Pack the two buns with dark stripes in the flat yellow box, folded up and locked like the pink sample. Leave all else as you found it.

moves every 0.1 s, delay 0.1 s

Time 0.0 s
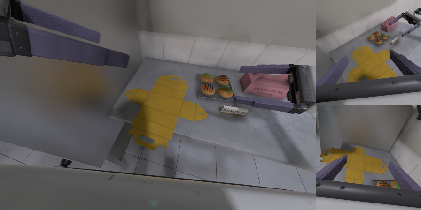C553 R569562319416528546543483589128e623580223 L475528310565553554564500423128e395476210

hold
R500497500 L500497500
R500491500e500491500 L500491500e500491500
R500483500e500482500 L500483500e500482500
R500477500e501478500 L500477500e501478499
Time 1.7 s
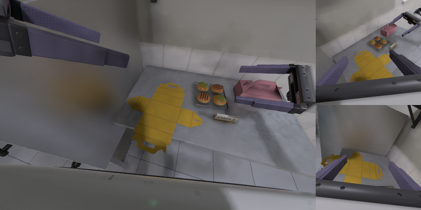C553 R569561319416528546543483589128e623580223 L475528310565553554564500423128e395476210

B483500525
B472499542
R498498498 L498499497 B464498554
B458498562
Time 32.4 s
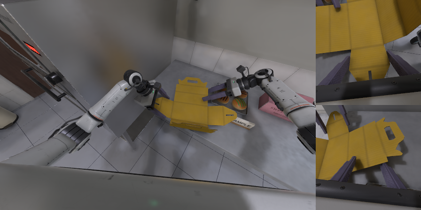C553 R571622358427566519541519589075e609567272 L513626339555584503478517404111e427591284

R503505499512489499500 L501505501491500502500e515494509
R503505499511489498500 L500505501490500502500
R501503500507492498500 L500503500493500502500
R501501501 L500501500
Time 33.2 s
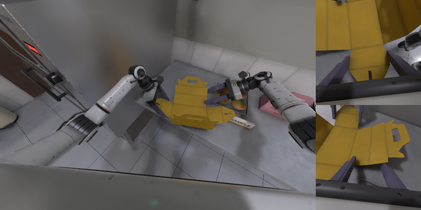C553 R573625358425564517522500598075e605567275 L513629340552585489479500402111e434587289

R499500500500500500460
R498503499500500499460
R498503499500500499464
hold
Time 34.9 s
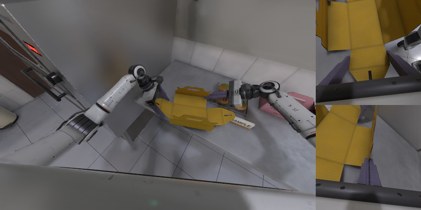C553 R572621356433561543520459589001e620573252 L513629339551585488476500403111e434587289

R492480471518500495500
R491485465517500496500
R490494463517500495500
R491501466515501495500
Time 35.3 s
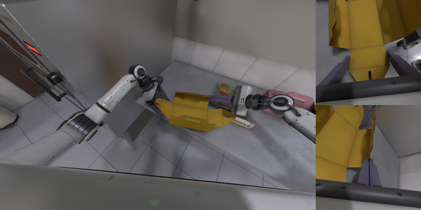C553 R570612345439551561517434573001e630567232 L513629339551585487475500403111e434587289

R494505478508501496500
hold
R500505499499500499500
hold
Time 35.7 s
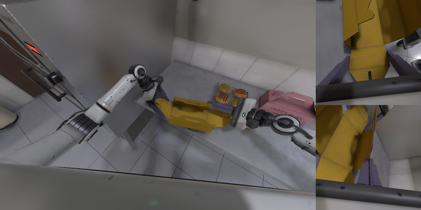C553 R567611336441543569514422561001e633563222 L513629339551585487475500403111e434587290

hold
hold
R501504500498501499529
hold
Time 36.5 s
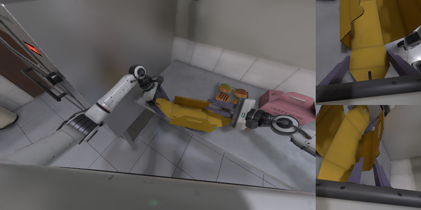C553 R567612335441544568514423562030e633563222 L513629339551585488477500403111e434587289

R509497500498500500540
R527490499493501502540
R537484499488503503540
R530485503487507503528 L500500500500499500500
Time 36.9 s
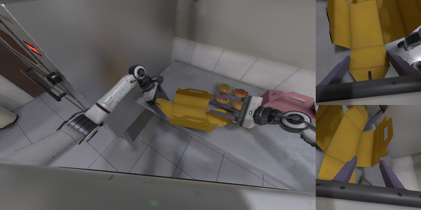C553 R575609335442548566516428567080e634559221 L513629340552585488478500403111e434587289

R520488508488511503500
R514491510488514502500
R512493511488514502500
R511494511489514503500
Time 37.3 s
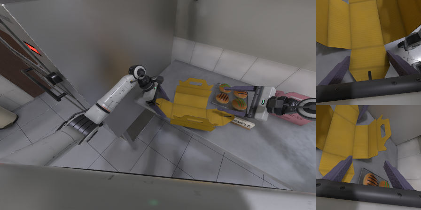C553 R583604338451558565531442576098e636550223 L513629340552585489479500402111e434587289

R511497510489515503500
R511498510488515502500
R511500510488514502500
R510502509488514503500
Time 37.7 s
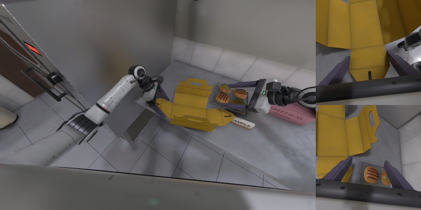C553 R588602343462568563550457576098e636552228 L513629340552585489479500402111e434587289

R510504509489514503500
R510504509489514502500
R511506509488514502500
R511507509488514502500
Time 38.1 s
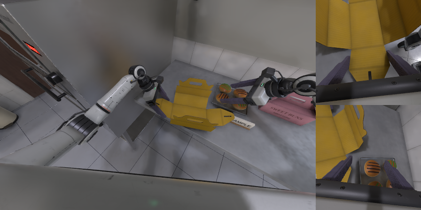C553 R593604347472577557567473569098e633557235 L513629339552585489478500402111e434587289

R510508508489514502500
R510508508489514502500
R510508508489514502500
R510508508489514502500
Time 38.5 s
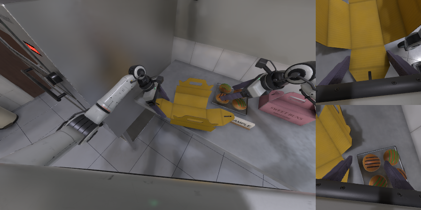C553 R598608351480586547581487557098e629561245 L513629340552585489478500402111e434587289

R510509508489514502500
R509509508489514502500
R508507507490511501500
R504503503495506501500
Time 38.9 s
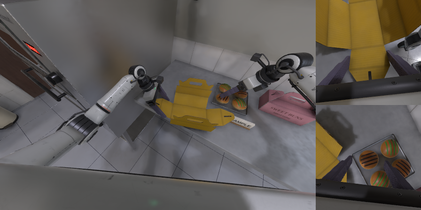C553 R601611354485592537591498542098e624562256 L513629339552585489478500402111e434587289

R501500501499502500500
hold
hold
R499514503
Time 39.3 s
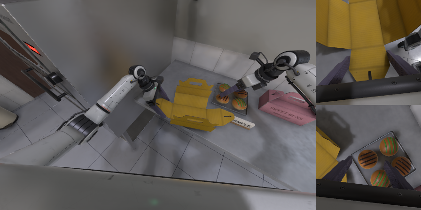C553 R602612355487593533593500537098e622562259 L513629339552585489478500402111e434587289

R498526506
R497527506
R498521504
R499518502
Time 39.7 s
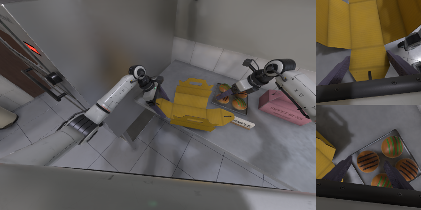C553 R601621357487593533593500537098e620565260 L513629339552585489478500402111e434587289

R500516502
R499510501
hold
R500500500
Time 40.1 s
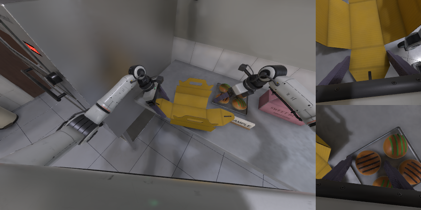C553 R601627357487593533593500537098e619567260 L513629339552585488478500402111e434587289

R500500500500500500462
hold
R500500500
hold
hold
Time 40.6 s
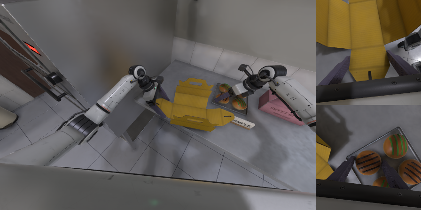C553 R601627357487593533593500537085e619567260 L513629339552585489478500402111e434587289

hold
R500498500
R500489500
R500478500
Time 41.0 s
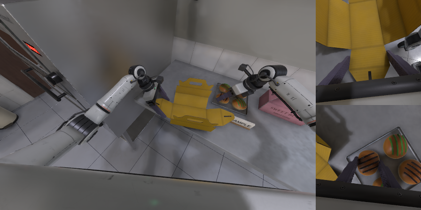C553 R601626357487593533593500537060e619567260 L513629339552585489478500402111e434587289

R500466500
R500461500
R501474500
R500492500
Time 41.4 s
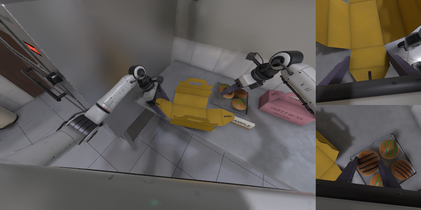C553 R601612357487593534593500537060e621563261 L513629340552585489478500402111e434587289

hold
hold
R498498486500493500500
R496496471500485500500
R497495465500483500500
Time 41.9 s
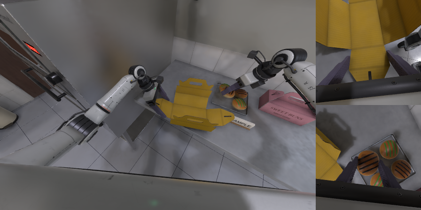C553 R601611355485593533591500541060e622562260 L513629339552585488478500402111e434587289

R496496466500482500500
R494496466500482501500
R493497466499482501500
R488497468499483500500
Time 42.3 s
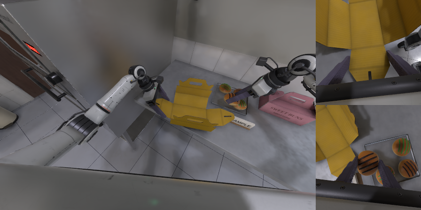C553 R599609340477593528577499564060e629559248 L513629339552585488478500402111e434587289

R480498472499483500500
R467501481500485500500
R457504490500488500500
R452506499499492500500
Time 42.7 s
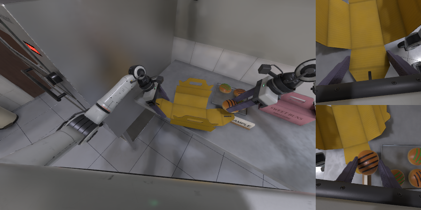C553 R590608328471593522559499581060e631557243 L513629340552585489478500402111e434587289

R450507506499494501500
R450508508500495501500
R450507508500496500500
R450506508500496500500
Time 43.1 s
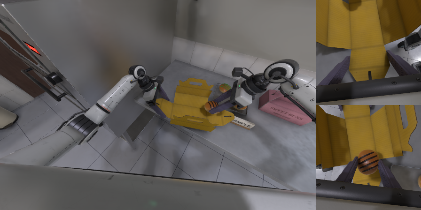C553 R571611329469593518550500586060e625564253 L513629339552585489478500402111e434587289

R450507508500496500500
R451509508500496500500
R454511508500497500500
R464518506501498501500
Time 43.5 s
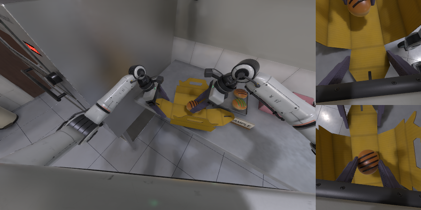C553 R546615333468594516544500590060e613570266 L513629339552585489478500402111e434587289

R477525504501499501500
R489524502
R496518501500500500530
R499510500
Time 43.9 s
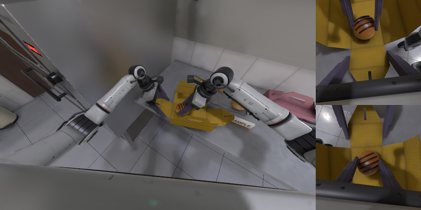C553 R534624335467593515542500591060e606575270 L513629339552585489478500402111e434587289

hold
hold
hold
hold
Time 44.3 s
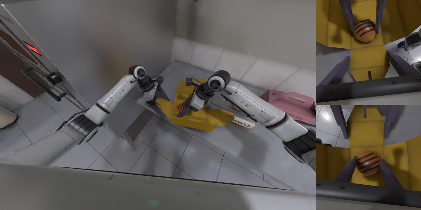C553 R534627335467593515542500591077e605576270 L513629339552585489478500402111e434587289

hold
hold
R504478499
R511458498500500500508
R526462496500502500500
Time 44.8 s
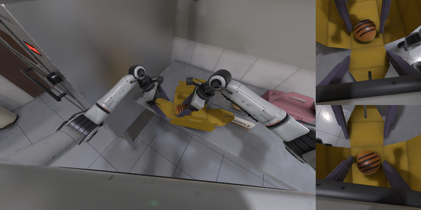C553 R535623335467593515542500591090e606574270 L513629339552585488478500402111e434587289

R540478493500503500500
R548489492500504500500
R551495492499504500500
R551498492499504500500e524492470
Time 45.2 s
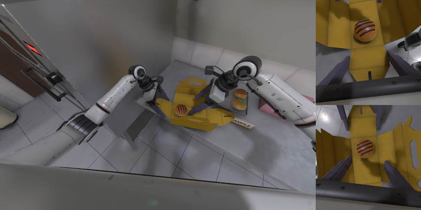C553 R551611332468593517546499589098e617568263 L513629340552585489478500402111e434587289

R551498492500504500500
R552498491500504500500
R552497493500505500500
R552498497500507500500
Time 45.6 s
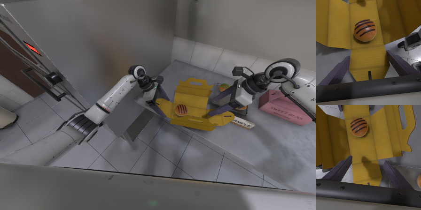C553 R574610329469593519552500586098e627562250 L513629339552585489479500402111e434587289

R552499503500509500500
R550499513500511500500
R547500522500514500500
R541501529501517500500
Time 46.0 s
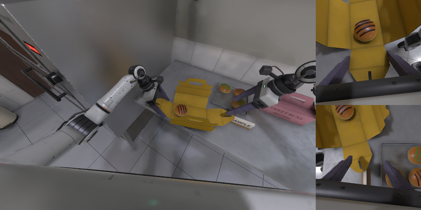C553 R596610330471593523563500578098e632557242 L513629340552585489479500402111e434587289

R537502533501518500500
R535502535501518500500
R534502536502519500500
R534502536502519500500
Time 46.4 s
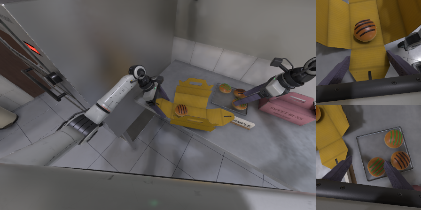C553 R614610344477592530581501559098e629559249 L513629339552585489478500402111e434587289

R535502536502518500500
R535501536502518500500
R532501533501517499500
R519501521501511499500
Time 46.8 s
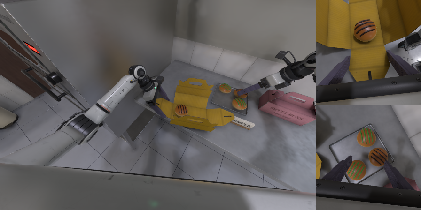C553 R629611359485591538594501535098e623558261 L513629339552585489478500402111e434587289

R506500508
hold
hold
R499514505497501499500
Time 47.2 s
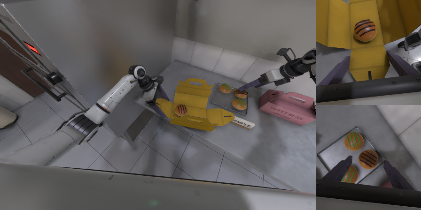C553 R634611364489591539597500526098e620557266 L513629340552585489478500402111e434587289

R500527509494501498500
R499527509495500498500
R500522505
R501519503499500499500
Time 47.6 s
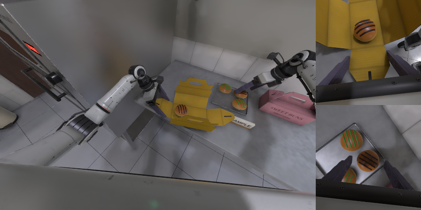C553 R634620367491594534597500525098e613556274 L513629339552585488478500402111e434587289

R500517502
R499510502
hold
hold
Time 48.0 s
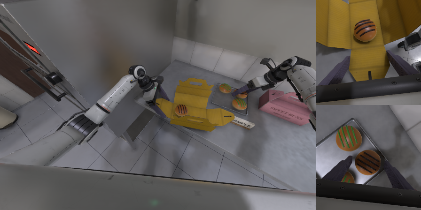C553 R634627368491594533597500525098e609557277 L513629339552585488478500402111e434587289

R500500500500500500462
hold
hold
hold
hold
